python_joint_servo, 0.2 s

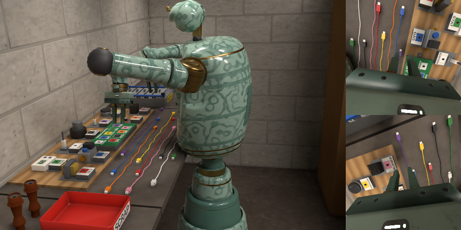R joints 87 73 -82 128 129 -132 16, 359 -367 154, -3 -25 -97, -100 8 1, 23. L joints 114 33 -111 124 129 -106 30, 367 165 158, 2 26 -97, 100 -3 1, 23. Torso joints 364. Base. Camera -167 1529 641, 21 -93 -31, -98 -20 -4
right.servo_j([1.516, 1.274, -1.424, 2.229, 2.250, -2.298, 0.284])
right.gripper.move(0.023)
left.servo_j([1.997, 0.571, -1.937, 2.172, 2.253, -1.847, 0.519])
left.gripper.move(0.023)
torso.move(0.364)
base.move(0.000, 0.000, 0.000)

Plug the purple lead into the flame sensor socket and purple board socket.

left.servo_j([1.997, 0.569, -1.938, 2.171, 2.253, -1.848, 0.520])
base.move(0.004, -0.003, 0.003)
